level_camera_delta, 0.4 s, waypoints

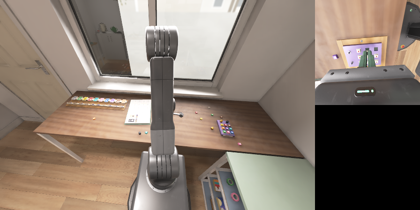R 73 676 467, 0 100 0, -9 0 -100, 3. Base. Camera 739, 0 70 72, 100 0 0

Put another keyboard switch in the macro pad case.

R501501500500500500497 B500500500
